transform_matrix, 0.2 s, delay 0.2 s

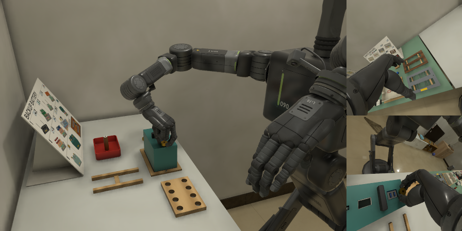R 413 -241 121, 0 -1 -100, -68 74 0, 18, tips 15 29 124, 24 61 125, 7 62 125, -9 40 61, -21 40 55. L 418 282 338, 0 0 -100, -100 0 0, 96, tips 15 12 123, 21 -106 124, 4 -106 125, -13 -107 122, -28 -104 102. Base. Camera 751 561 627, -38 -82 -42, -91 42 0
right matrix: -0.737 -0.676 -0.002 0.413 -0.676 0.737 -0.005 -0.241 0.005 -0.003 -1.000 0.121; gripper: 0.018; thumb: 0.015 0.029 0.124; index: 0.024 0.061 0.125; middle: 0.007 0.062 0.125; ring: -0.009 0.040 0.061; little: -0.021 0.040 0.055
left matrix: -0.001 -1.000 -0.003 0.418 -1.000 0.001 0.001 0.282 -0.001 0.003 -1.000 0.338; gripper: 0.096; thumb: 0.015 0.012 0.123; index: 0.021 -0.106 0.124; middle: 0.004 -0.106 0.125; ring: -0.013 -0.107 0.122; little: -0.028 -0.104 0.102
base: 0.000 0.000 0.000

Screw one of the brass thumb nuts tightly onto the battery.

right matrix: -0.999 -0.052 -0.001 0.413 -0.052 0.999 -0.003 -0.243 0.002 -0.003 -1.000 0.122; gripper: 0.002; thumb: 0.017 0.044 0.120; index: 0.023 0.053 0.123; middle: 0.006 0.054 0.123; ring: -0.010 0.040 0.058; little: -0.021 0.041 0.052
left matrix: 0.000 -1.000 -0.001 0.418 -1.000 0.000 0.002 0.282 -0.002 0.001 -1.000 0.340
